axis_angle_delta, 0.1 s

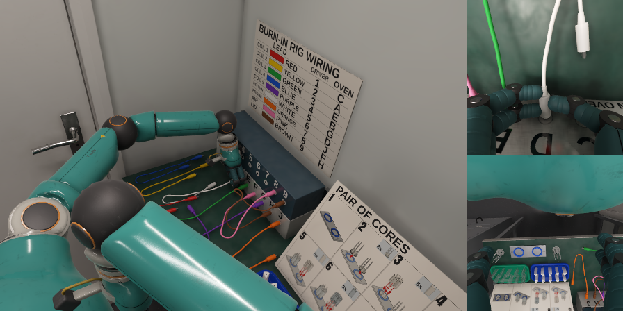R 195 -63 327, 1 0 -100, 0 100 0, 126, tips 0 -75 146, 12 74 147, -12 74 147. L 642 359 33, 12 -14 -98, 11 99 -13, 5, tips 0 11 129, 12 -10 130, -12 -11 130. Base. Camera 169 -317 840, 43 63 -64, 85 -52 6

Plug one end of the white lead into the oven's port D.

right position: 0.2 0.0 0.0; rotation: 0.01 1.00 -0.02 0.1
left position: 1.2 0.0 0.1; rotation: -0.10 -0.96 0.27 0.6; gripper: 0.0; thumb: 0.0 -1.5 -0.9; index: 0.0 1.2 -0.7; middle: 0.0 1.3 -0.6
base: 0.0 0.0 0.0
